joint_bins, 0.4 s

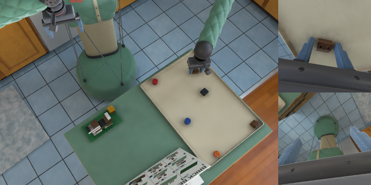R joints 115 40 -75 125 -56 103 -89, 490 -81 450, 0 0 -100, 0 -100 0, 110. L joints 96 83 -108 121 84 -79 33, 582 503 25, 0 0 -100, -9 -100 0, 47. Torso joints 663. Camera 1204 79 1335, -40 7 -91, 22 97 -3

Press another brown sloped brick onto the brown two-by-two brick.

128 128 128 128 128 128 128 255 128 128 128 128 128 128 128 9 128
